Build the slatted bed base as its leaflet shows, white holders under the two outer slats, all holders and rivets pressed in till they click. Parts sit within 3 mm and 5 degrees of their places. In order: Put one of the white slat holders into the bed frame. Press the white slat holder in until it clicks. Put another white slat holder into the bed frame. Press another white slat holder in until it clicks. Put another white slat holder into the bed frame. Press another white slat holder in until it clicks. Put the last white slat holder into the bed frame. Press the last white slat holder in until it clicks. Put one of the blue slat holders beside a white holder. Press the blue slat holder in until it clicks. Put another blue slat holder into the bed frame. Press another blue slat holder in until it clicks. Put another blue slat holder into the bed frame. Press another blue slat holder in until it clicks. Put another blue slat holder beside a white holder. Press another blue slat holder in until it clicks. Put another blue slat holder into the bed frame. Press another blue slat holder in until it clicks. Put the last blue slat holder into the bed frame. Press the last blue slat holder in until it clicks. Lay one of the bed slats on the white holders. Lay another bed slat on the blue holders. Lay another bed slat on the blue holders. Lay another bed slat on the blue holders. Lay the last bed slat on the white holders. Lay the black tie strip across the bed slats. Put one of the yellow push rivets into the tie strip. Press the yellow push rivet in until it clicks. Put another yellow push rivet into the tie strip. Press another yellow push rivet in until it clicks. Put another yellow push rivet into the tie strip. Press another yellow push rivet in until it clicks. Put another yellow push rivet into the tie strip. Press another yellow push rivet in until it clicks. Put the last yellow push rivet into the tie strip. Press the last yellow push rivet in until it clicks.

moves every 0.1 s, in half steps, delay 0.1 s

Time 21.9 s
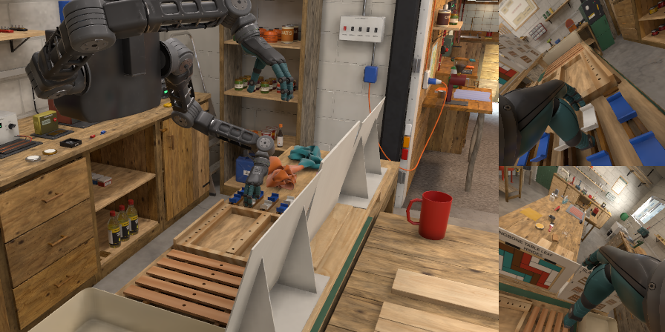C521 R512570565500600501581500441096t515488623i521606624m504606625r487607622e410530540 L506705691498600492532509594061t515494624i524417625m506418625r490460566e438633745

L503478499498514499500
L503476499500514500500t500498499
L497478501499512502500t500497499
L494482503499510502500
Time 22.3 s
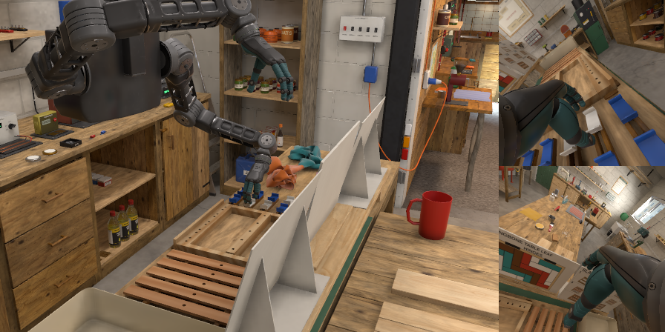C521 R512570565500600501581500441096t515488623i521606624m504606625r487607622e410530540 L506701691497600492540509591059t515491625i524417625m506418625r490460566e441632746

L491488509
L489492508
L493496505
hold
